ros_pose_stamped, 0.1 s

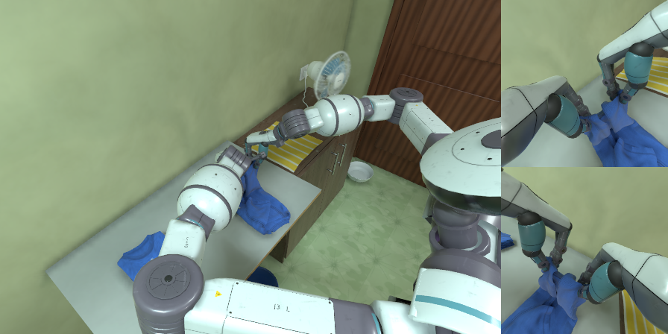R 737 -214 175, 10 19 -98, 99 -2 10, 1, tips 21 43 154, 29 63 155, 5 65 155. L 762 -112 174, 1 -21 -98, -90 43 -10, 0, tips 22 -43 154, 30 -63 155, 6 -63 155. Camera 267 518 970, 40 -61 -69, -84 -54 0
right_pose: {position: {x: 0.7369, y: -0.2138, z: 0.1747}, orientation: {x: -0.707, y: -0.698, z: -0.105, w: 0.032}}
right_gripper: {position: 0.0010}
right_thumb: {thumb_x: 0.0206, thumb_y: 0.0429, thumb_z: 0.1543}
right_index: {index_x: 0.0293, index_y: 0.0634, index_z: 0.1551}
right_middle: {middle_x: 0.0052, middle_y: 0.0652, middle_z: 0.1551}
left_pose: {position: {x: 0.7622, y: -0.1124, z: 0.1736}, orientation: {x: 0.526, y: -0.844, z: 0.090, w: 0.052}}
left_gripper: {position: 0.0000}
left_thumb: {thumb_x: 0.0215, thumb_y: -0.0428, thumb_z: 0.1538}
left_index: {index_x: 0.0305, index_y: -0.0632, index_z: 0.1551}
left_middle: {middle_x: 0.0062, middle_y: -0.0627, middle_z: 0.1550}

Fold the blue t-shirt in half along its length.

right_pose: {position: {x: 0.7342, y: -0.2134, z: 0.1747}, orientation: {x: -0.707, y: -0.699, z: -0.105, w: 0.028}}
right_gripper: {position: 0.0000}
right_thumb: {thumb_x: 0.0226, thumb_y: 0.0621, thumb_z: 0.1483}
right_index: {index_x: 0.0295, index_y: 0.0507, index_z: 0.1502}
right_middle: {middle_x: 0.0058, middle_y: 0.0590, middle_z: 0.1522}
left_pose: {position: {x: 0.7594, y: -0.1118, z: 0.1736}, orientation: {x: 0.526, y: -0.844, z: 0.090, w: 0.052}}
left_thumb: {thumb_x: 0.0231, thumb_y: -0.0609, thumb_z: 0.1479}
left_index: {index_x: 0.0289, index_y: -0.0510, index_z: 0.1500}
left_middle: {middle_x: 0.0062, middle_y: -0.0566, middle_z: 0.1515}
